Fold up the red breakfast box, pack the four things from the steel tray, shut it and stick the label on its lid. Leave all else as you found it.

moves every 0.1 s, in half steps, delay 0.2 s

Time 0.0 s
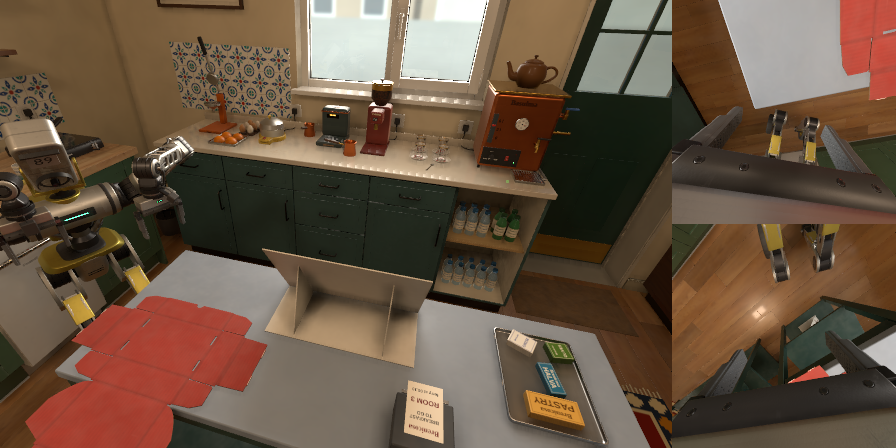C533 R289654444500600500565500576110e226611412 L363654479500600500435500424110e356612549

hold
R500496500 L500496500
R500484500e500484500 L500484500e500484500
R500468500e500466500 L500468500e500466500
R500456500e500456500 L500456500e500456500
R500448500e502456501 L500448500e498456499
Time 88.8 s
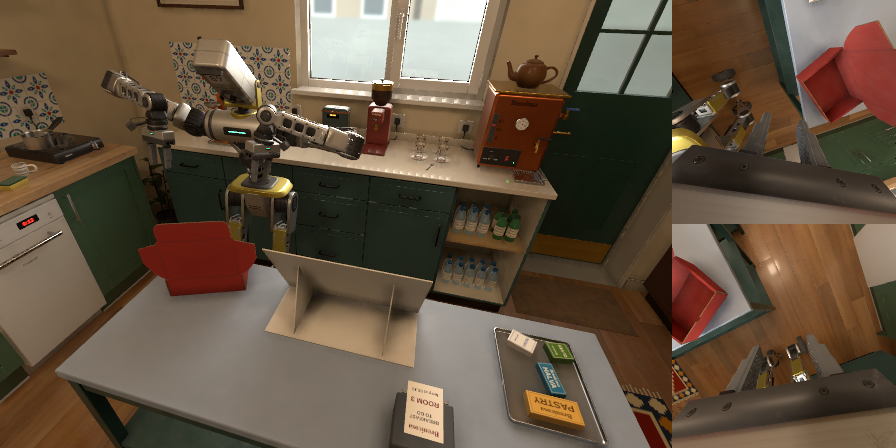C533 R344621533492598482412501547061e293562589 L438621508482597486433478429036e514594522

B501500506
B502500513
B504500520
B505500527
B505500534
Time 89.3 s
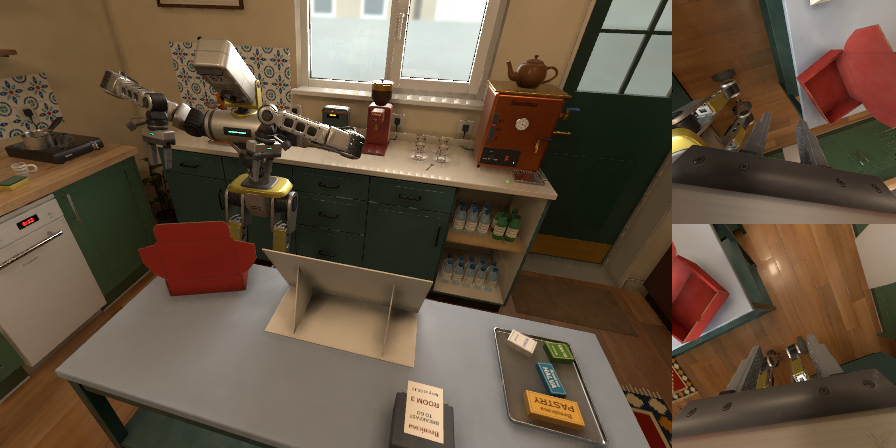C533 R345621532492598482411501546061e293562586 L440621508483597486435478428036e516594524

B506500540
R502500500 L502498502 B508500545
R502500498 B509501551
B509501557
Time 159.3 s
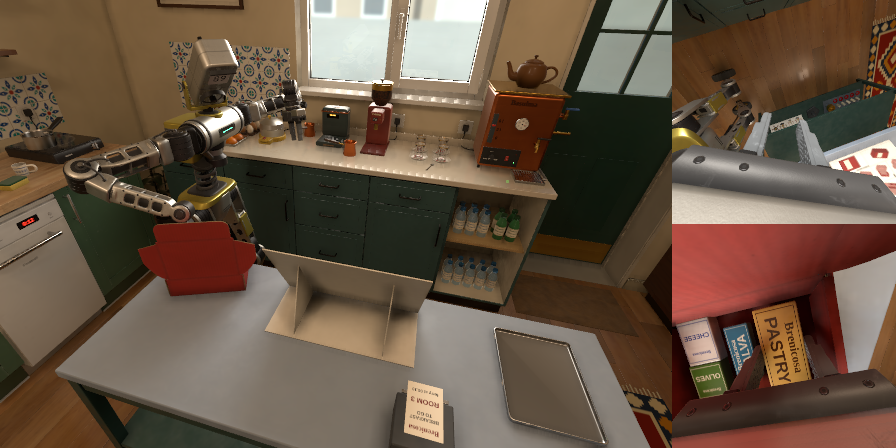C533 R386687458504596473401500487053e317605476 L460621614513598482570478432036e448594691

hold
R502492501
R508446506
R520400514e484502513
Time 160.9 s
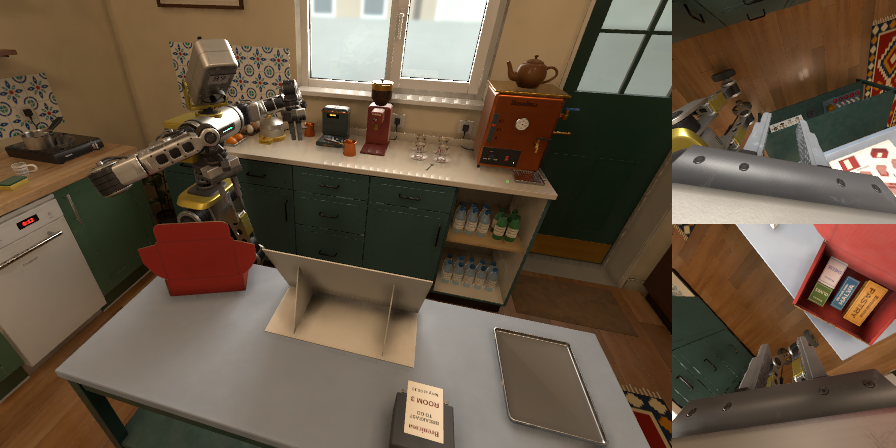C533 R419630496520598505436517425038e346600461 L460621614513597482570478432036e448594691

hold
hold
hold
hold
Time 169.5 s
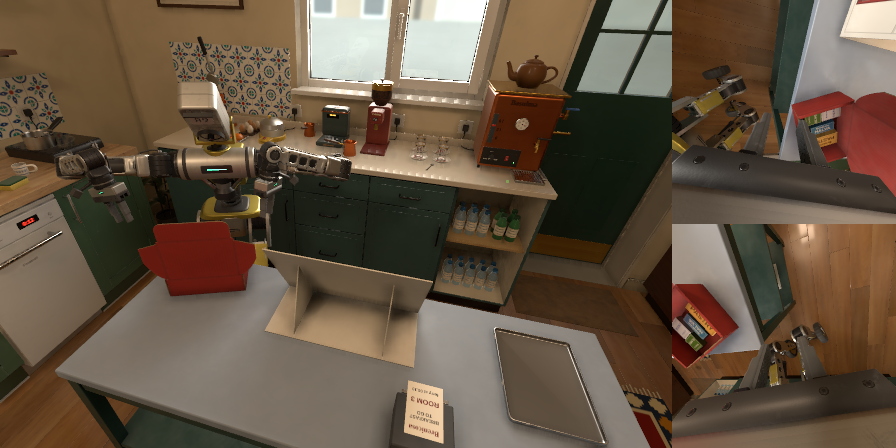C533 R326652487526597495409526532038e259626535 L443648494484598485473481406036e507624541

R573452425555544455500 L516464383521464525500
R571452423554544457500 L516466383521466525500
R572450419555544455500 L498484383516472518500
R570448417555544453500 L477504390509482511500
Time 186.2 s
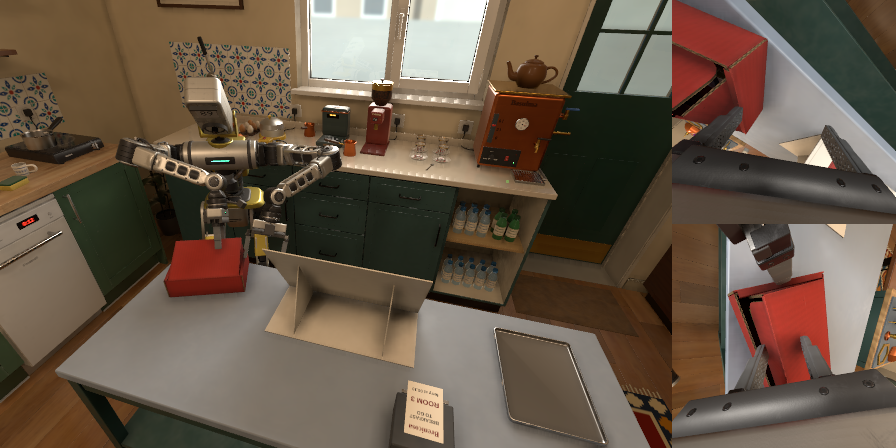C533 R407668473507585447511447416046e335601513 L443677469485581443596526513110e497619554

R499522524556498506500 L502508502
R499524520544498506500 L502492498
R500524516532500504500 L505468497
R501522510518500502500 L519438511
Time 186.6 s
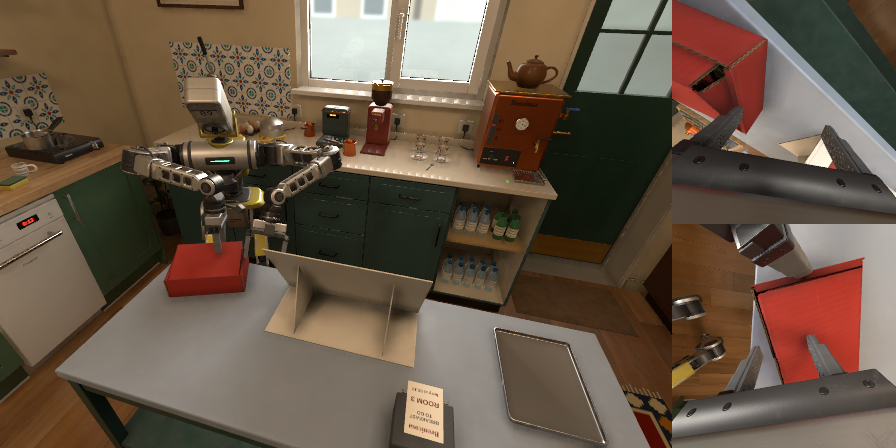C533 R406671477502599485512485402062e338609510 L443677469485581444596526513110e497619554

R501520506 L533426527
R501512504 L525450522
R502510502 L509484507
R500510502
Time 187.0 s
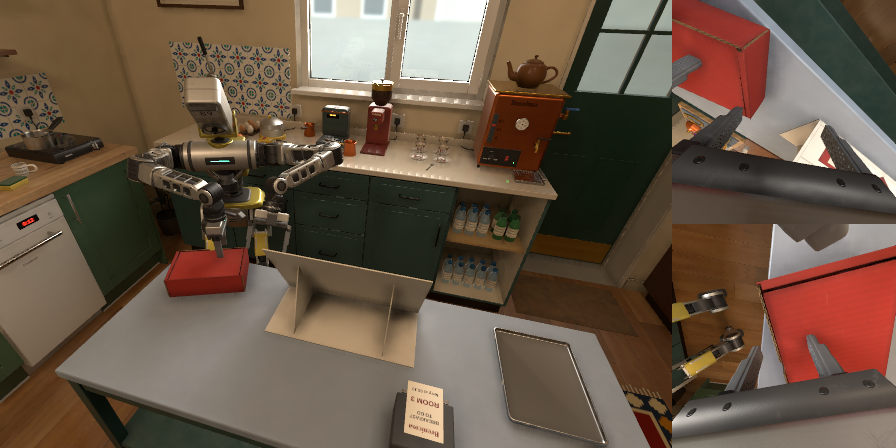C533 R406675479500600499512499401062e341614509 L447666472487582444596524513110e499615558

hold
hold
hold
R482466512504498499497 L493482493485524480488
R459428523505498497490 L484464488469548459476e499484506
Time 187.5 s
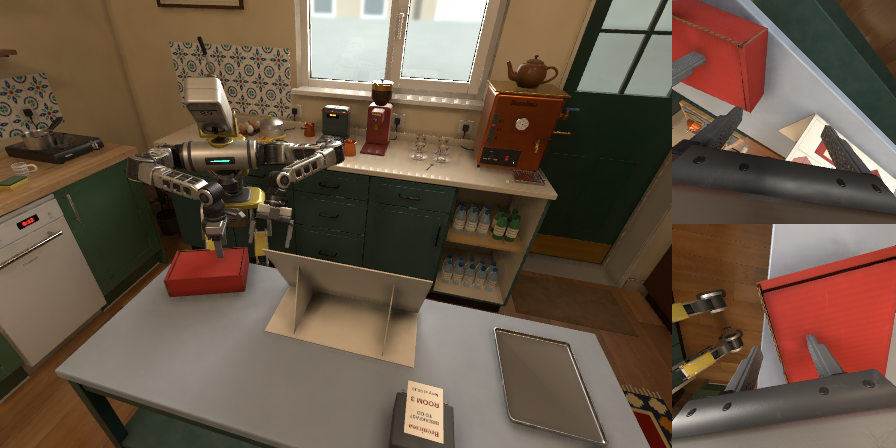C533 R406675479500600498512498401062e340614509 L448664473487582445596524513110e500615559

R427428534503500494500 L477454489462556450500e499482508
R401456547503500492493 L473456488462556450487e501488508
R392472552503500490500 L470464484462556452500e499492504
R390472554501500490493 L464468481462556452488
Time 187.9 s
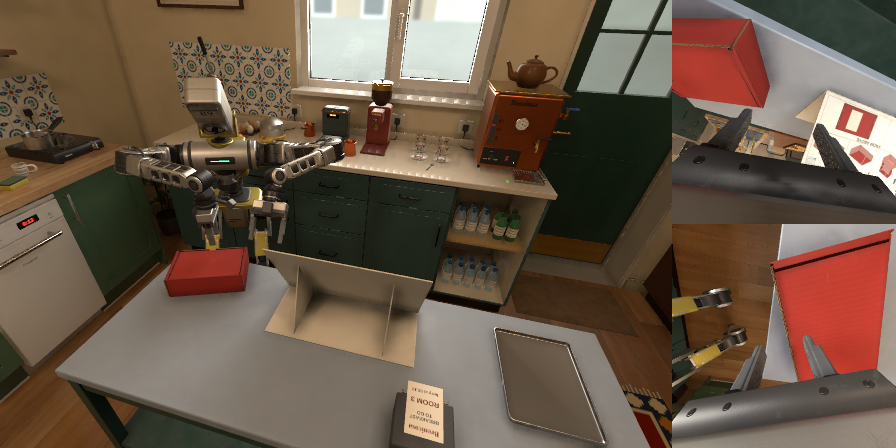C533 R397664483503600500513500401052e329607510 L445657471489574433598499482086e500612560

R390472554501500490500e369494545 L456474480462556452500
R390474554503500490493e373502557 L449480477462556452488
R390474554503498490500e380512566 L439488476462556452500
R390474554503498490493 L433494473462556450487
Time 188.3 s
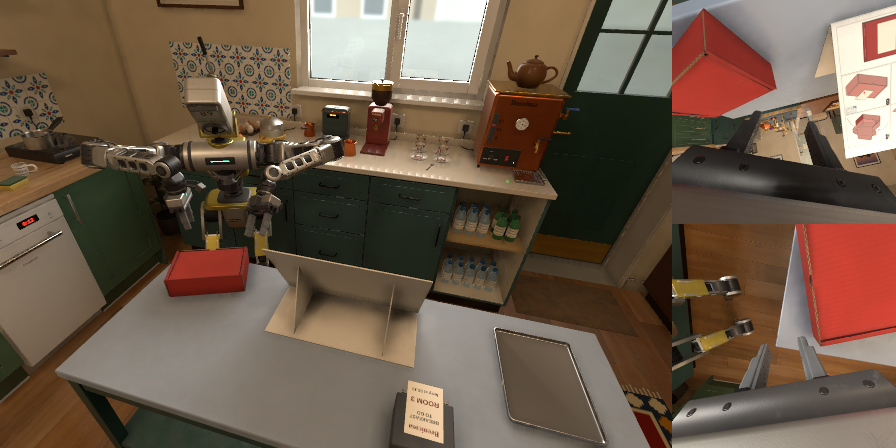C533 R373658495511599501513499401038e299605517 L437650467481558421575456451061e499611560

R388474553503500490500 L431494473462556450500
R397474549501500492500 L435496475465552457500
R437484530 L459498486479532473500
R479494509
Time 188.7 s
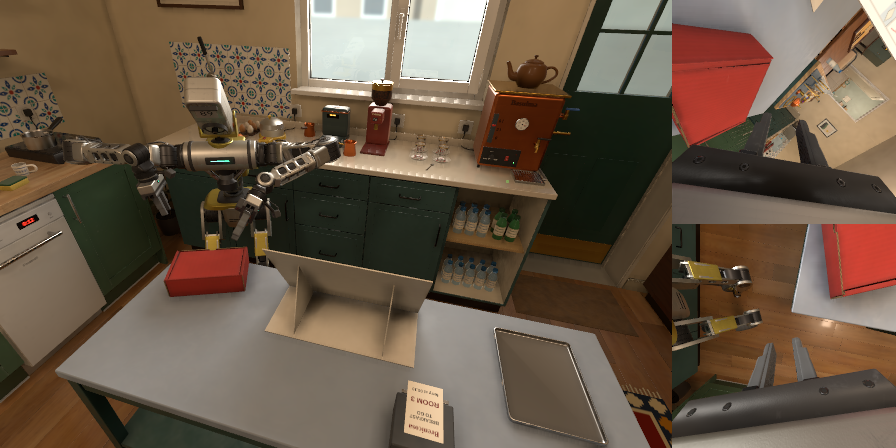C533 R349652507519598502513500401024e273610533 L423648461465544417528420446036e495610554

R498500500502500500500
L502500500500500502500
L500500500
hold
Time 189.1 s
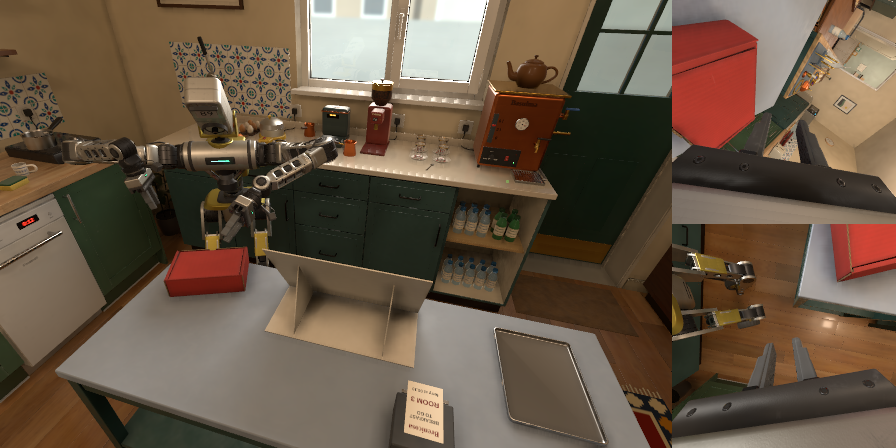C533 R341650511521598502513500401024e267613541 L418648459459541419510413451036e493609551

hold
hold
R500500502
L500500502
R500498500
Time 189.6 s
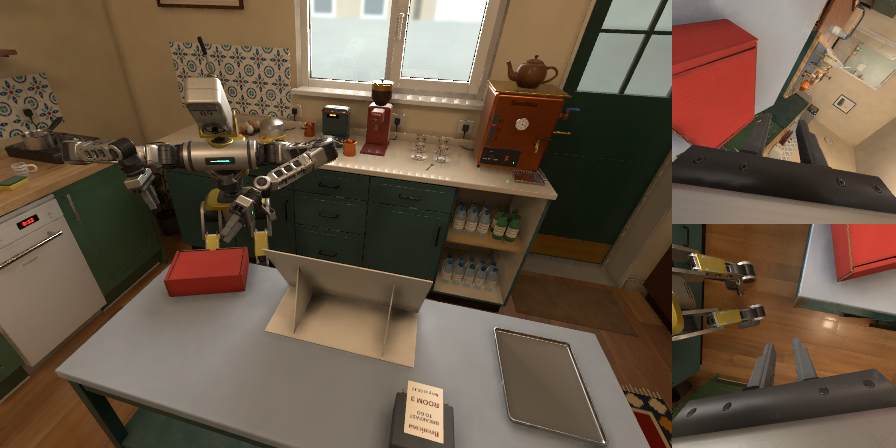C533 R341650511521598503513500401024e267613541 L418648459458541419510413451036e493610551

hold
R500500500
hold
B500500502
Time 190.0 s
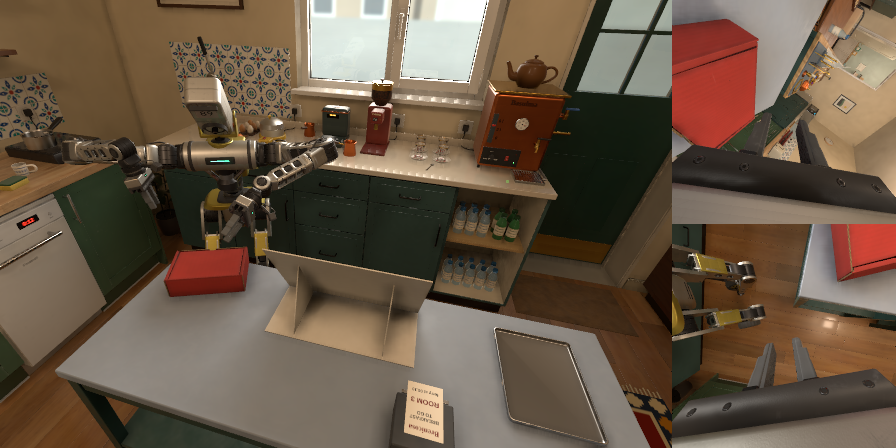C533 R341650511521598503513500401024e267613541 L418648459458541419511413451036e493610551

B500500508
B500500516
B500500525
R502500500 L502500500 B500500533
B500500541
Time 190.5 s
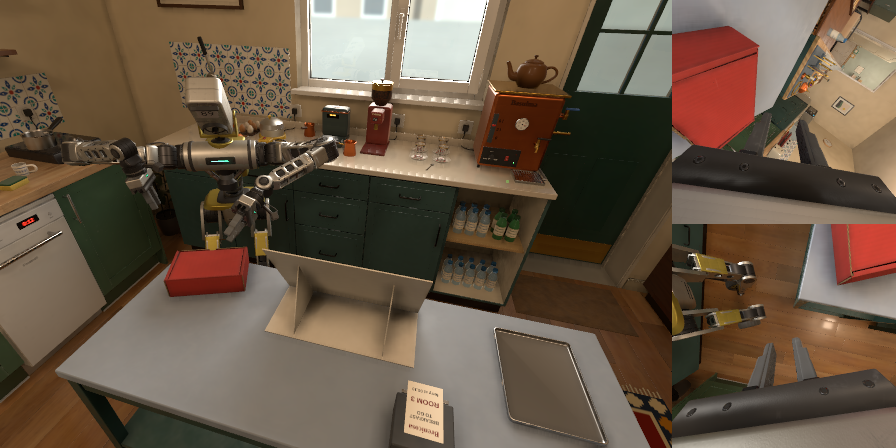C533 R343650510521598503516500401024e268613538 L421648460460541418512413451036e494610554

L502500500 B500500549
R500500500500498500500 B500500556
L502500501 B500500561
R503500499 B500500567
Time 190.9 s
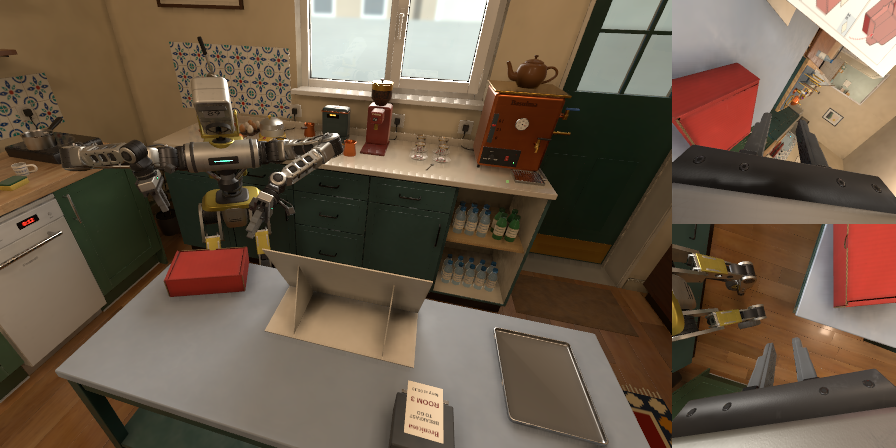C533 R355650506520598506528500404024e277613525 L438648466471541414518413453036e499610568

B500500571
B500500575
B500500578
B500500580
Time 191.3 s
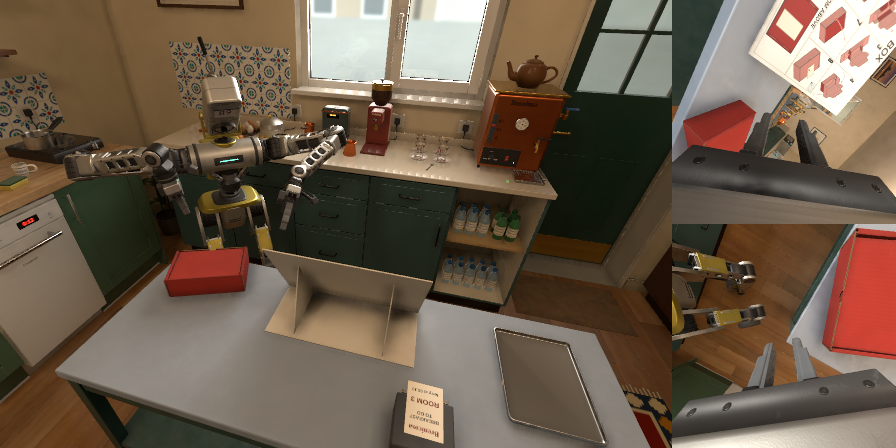C533 R375650503518598510547500412024e295613505 L464648481489541409527413458036e503610593

B500500581
B500500581
B500500581
B500500579
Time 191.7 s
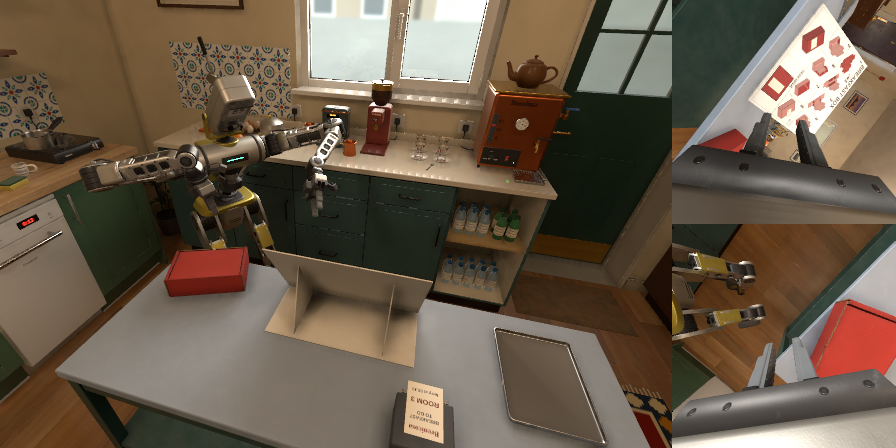C533 R398650504515598514567500426024e320613487 L490648505511541409536413465036e501610623

B500500576
B500500572
B500500568
B500500563
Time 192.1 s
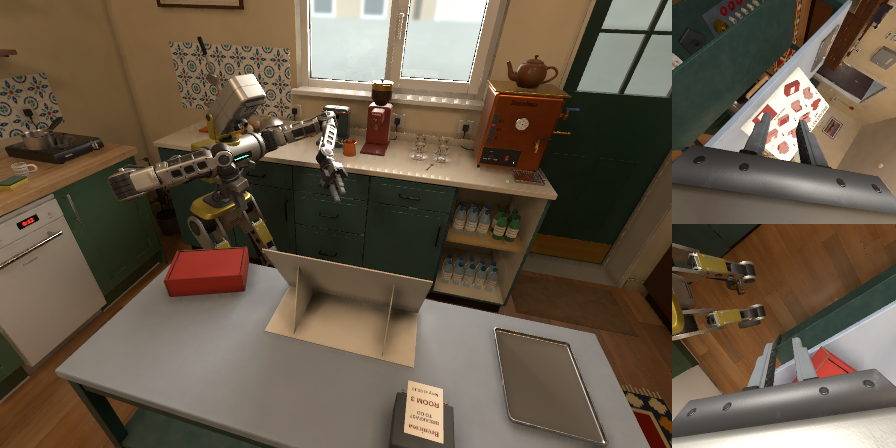C533 R421650511512598517583500444024e349613476 L510648534532541415543413475036e492610651

B500500557
B500500550
R497500499 B500500543
B500500535
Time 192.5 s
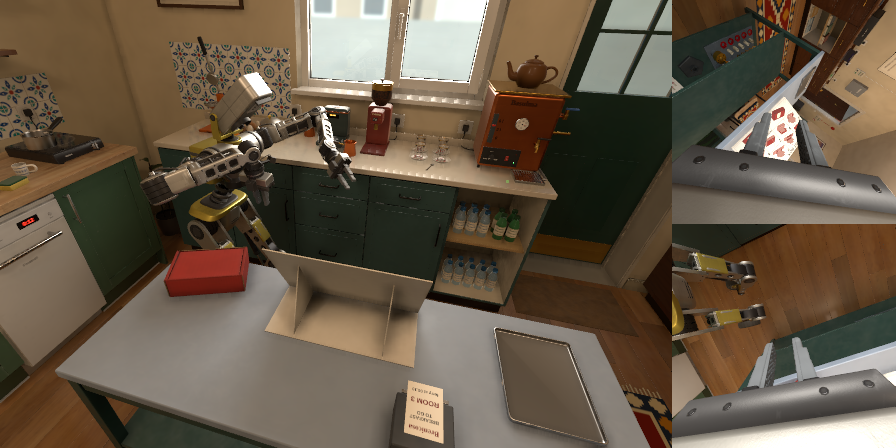C533 R438650521508598519592500462024e374613472 L521648561548541423547413484036e480610672

L499500498 B500500527
B500500519
L499500498 B500500511
R499500498500502500500 L499498498 B501500503
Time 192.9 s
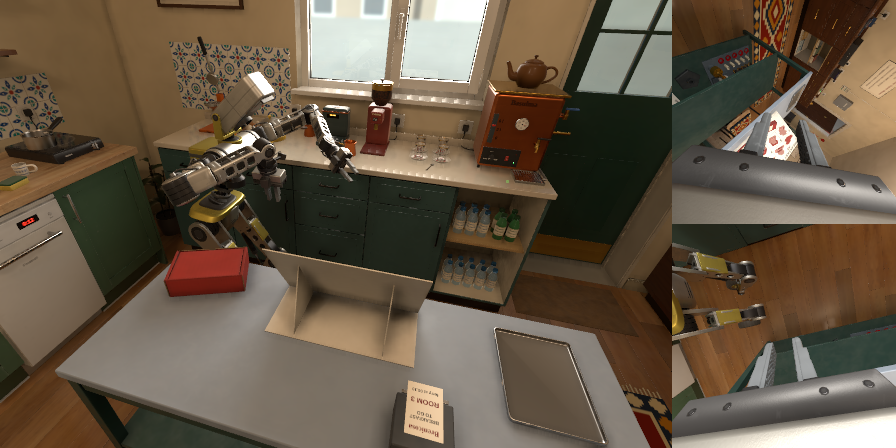C533 R446650528506598520596500472024e388613472 L524648577557541428549413489036e472610683

B505500500
L501500498 B510500499
B516500500
B523500500
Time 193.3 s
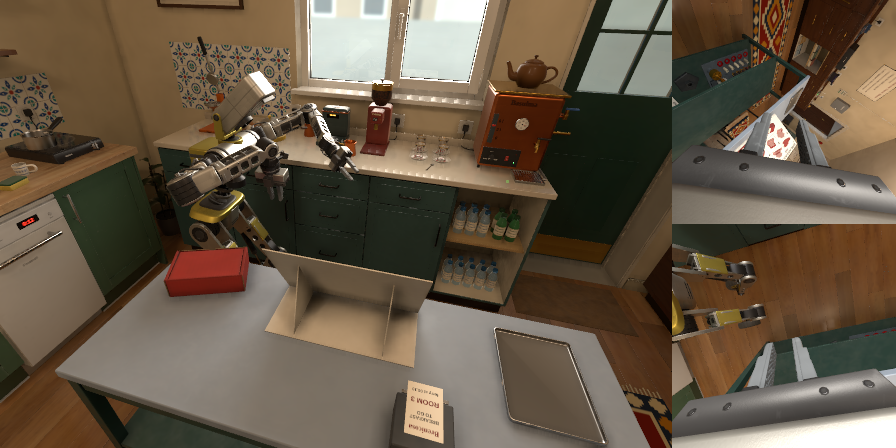C533 R448650529506598520596500473024e391613472 L525647579558541430549413490036e471610684

B529500500
B534500500
B538500500
B543500500
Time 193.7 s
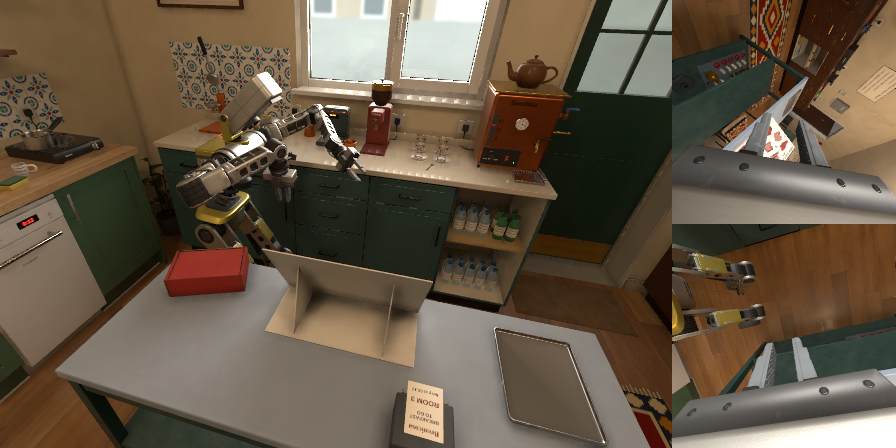C533 R457650526506598520596500473024e400613470 L534648576558541430549413490036e480610681

B548500500
B553500500
B556500499
B560500499
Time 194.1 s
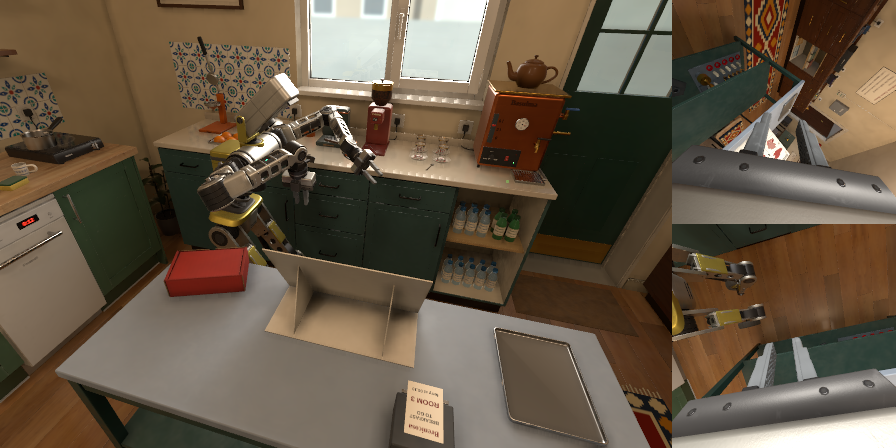C533 R475650521506598520596500473024e418613465 L552648571558541430549413490036e498610676

B563500500
B566500500
B568500500
B570500500
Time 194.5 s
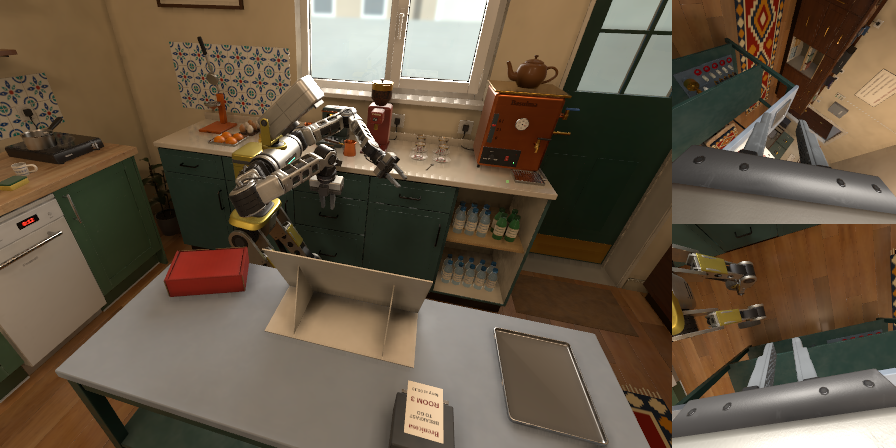C533 R500650514506598520596500473024e443613458 L578648564558541429549413490036e524610669

B571500500
B572500499
B573500499
B573500500
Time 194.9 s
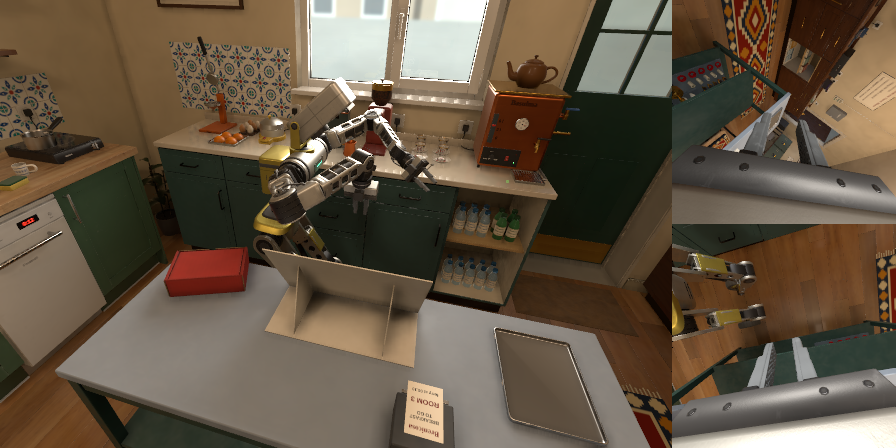C533 R530650506506598520596500473024e473613450 L607648555558541429549413490036e553610661

B573500500
B572500500
B570500499
B568500499
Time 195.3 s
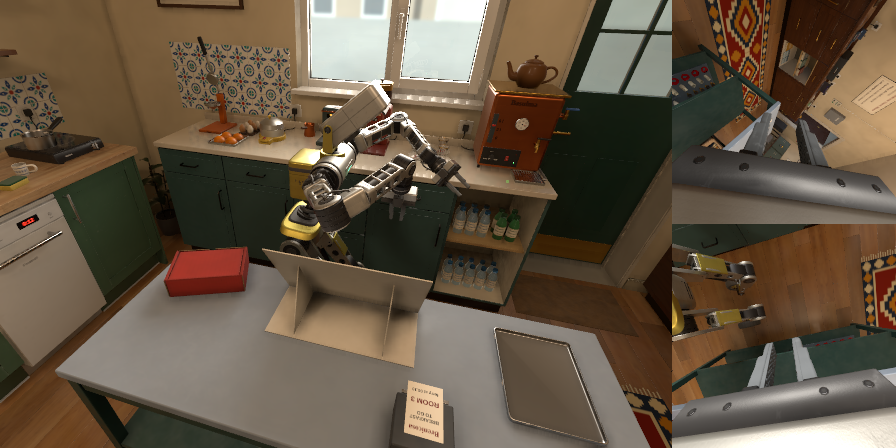C533 R561650497506598520596500473024e504613441 L638648547558541429549413490036e584610652

B565500500
B563500500
B560500500
B556500500
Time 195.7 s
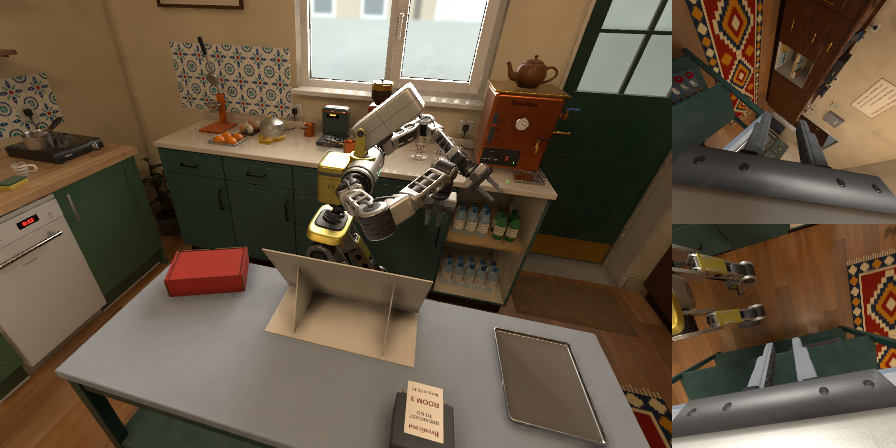C533 R590650489506598520596500473024e533613433 L668648538558541429549413490036e614610644

B552500500
B548500500
B543500500
B538500499
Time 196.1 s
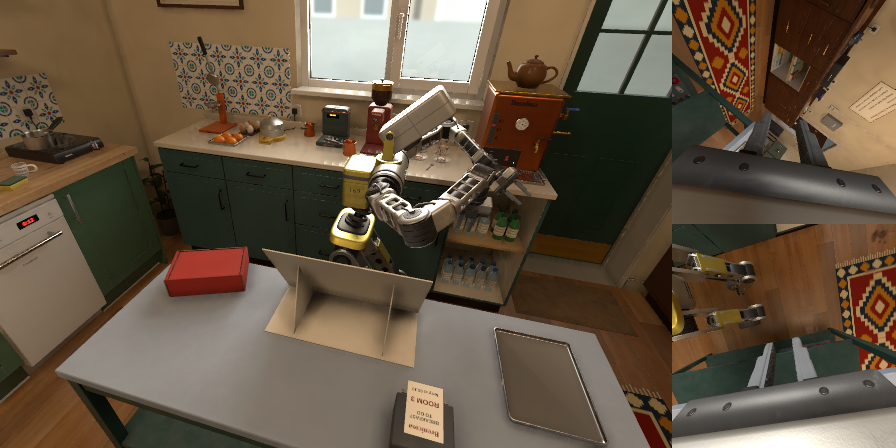C533 R614650482506598520596500473024e557613426 L692648531558541429549413490036e638610637

B533500499
B528500500
B522500500
B516500500
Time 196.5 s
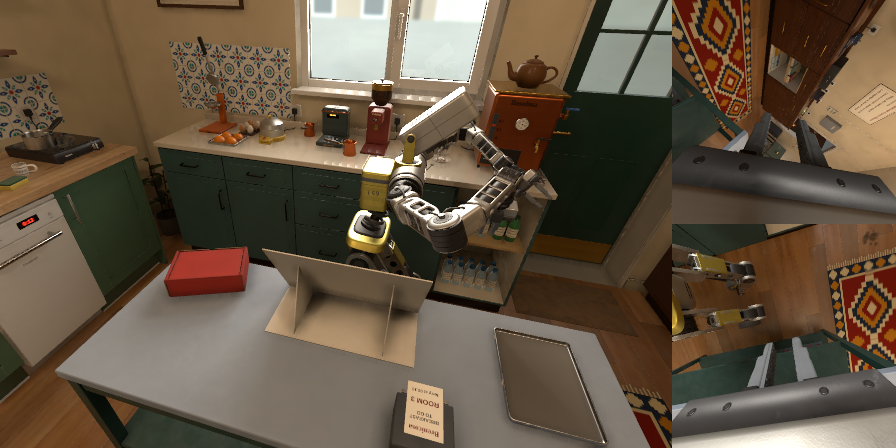C533 R630650477506598520596500472024e573613421 L708648526558541429549413490036e654610632

B510500500
B505500500
B501500497
B501500491
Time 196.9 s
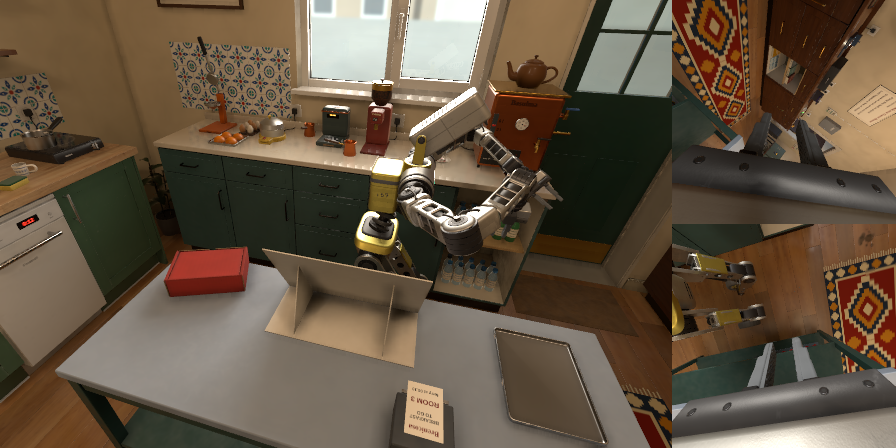C533 R638650475506598520596500472024e581613419 L716648524558541429549413490036e662610630

B503500483
B505500475
B506500468
L499500498 B507500461
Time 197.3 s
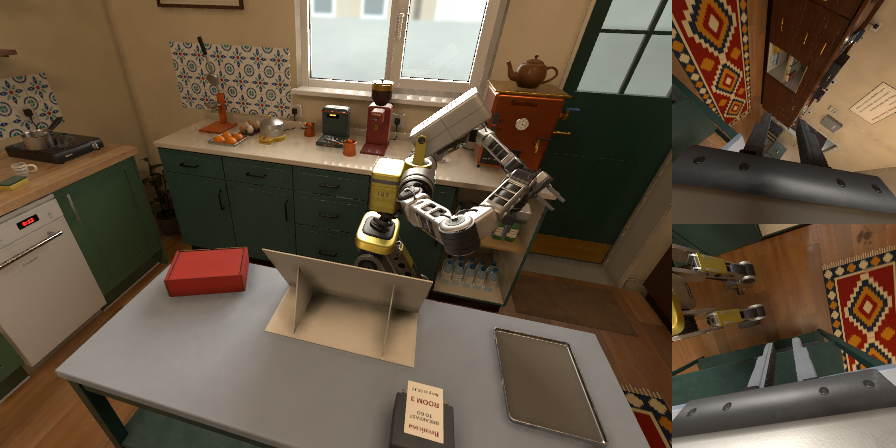C533 R636650473506598520595500470024e578613419 L716648520556541428549413489036e665610628

R497500499 Le499492496 B508500454
L499500498 B509499448
B510499442
B511499436
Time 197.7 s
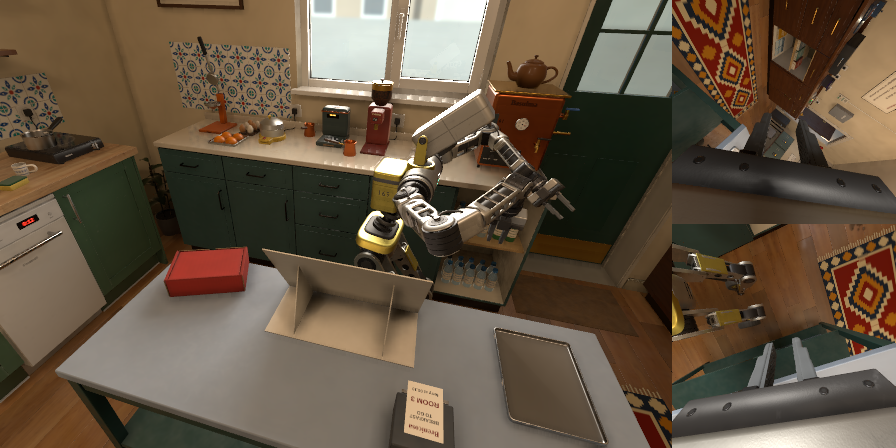C533 R630650465509598519591500459024e566613418 L714648503547541422547413483036e676609615

B512500432
L499500498 B512500428
B513499424
B513499421
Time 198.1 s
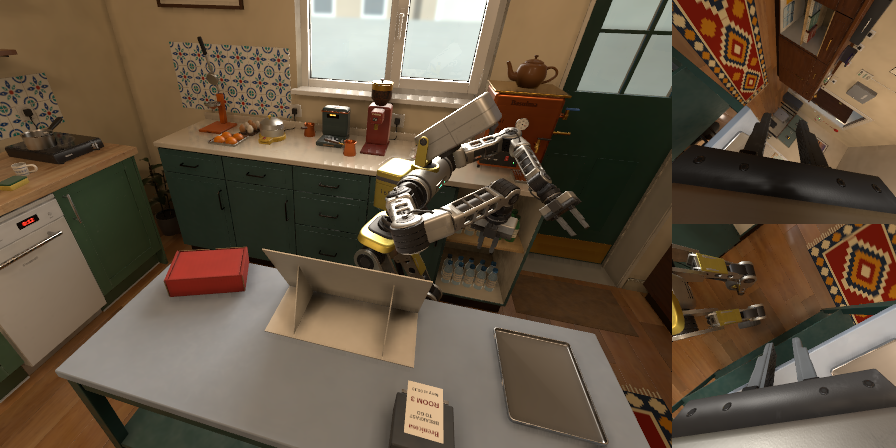C533 R618650453512598517582500442024e545613420 L707648474531541414543413474036e691609592

B514499420
B514499419
B514499418
B514499417
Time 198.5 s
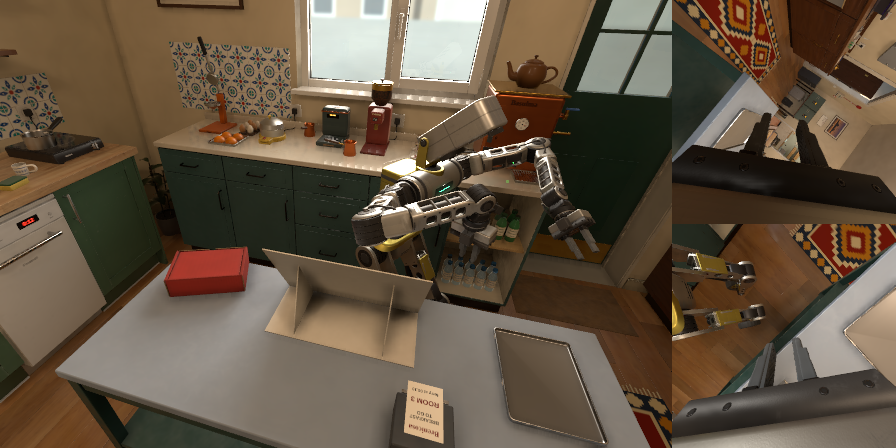C533 R599650443516598514566500424024e521613427 L692648442510541409536413465036e704609559

B514499418
B514499420
B513499423
B513499426
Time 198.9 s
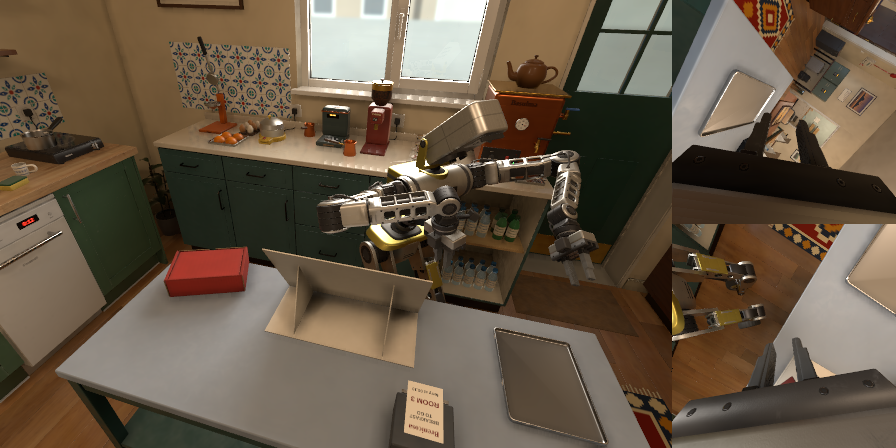C533 R578650437519598509545500410024e498613441 L667648412487541410526413457036e709609523

B512499429
B511499433
B510499439
B510499444
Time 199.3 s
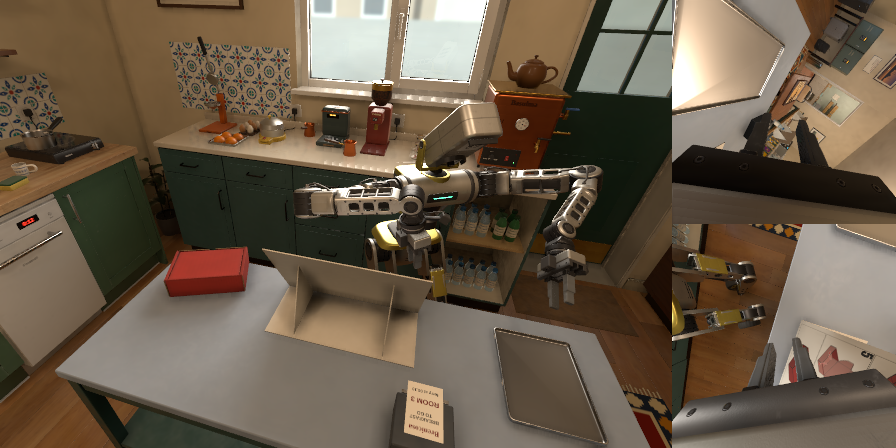C533 R558650436520598505523500403024e481613459 L639648392466541415515413452036e705609490

L502500500 B509500450
B508500456
B506500463
L502500500 B505500470
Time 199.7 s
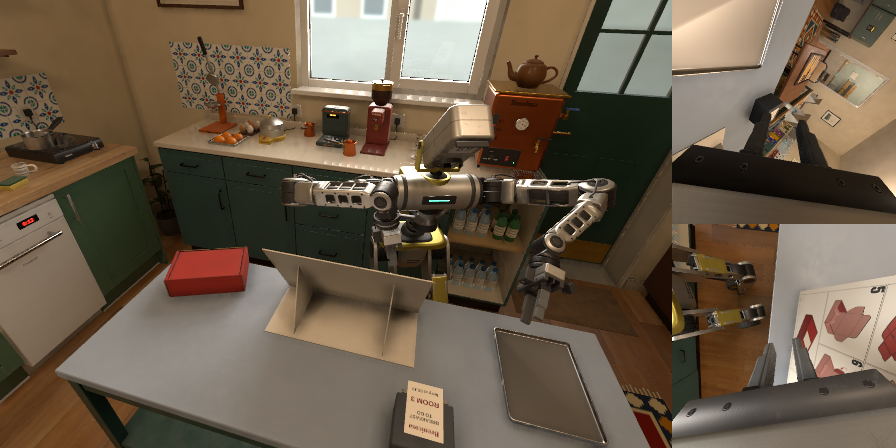C533 R543650438521598501506500400024e471613474 L615648381452541422507413450036e697609467

B504500478
R502500498 B502500486
R502500498 L502500502 B501500493
hold
